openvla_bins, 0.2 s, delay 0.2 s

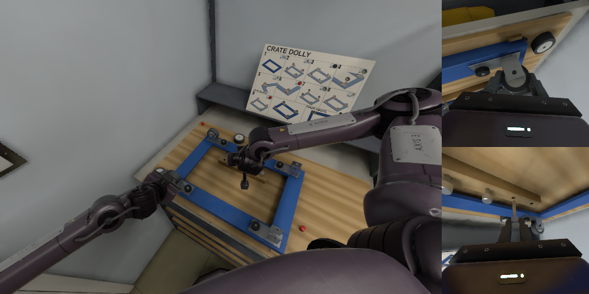R 70 37 691, -8 -4 100, -99 8 -8, 16. L -188 121 638, 10 -12 99, -79 -61 0, 59. Base. Camera 643, 0 -68 -74

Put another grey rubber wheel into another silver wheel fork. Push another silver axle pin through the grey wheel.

128 128 128 128 128 128 0 128 130 130 128 128 128 113 128 128 128
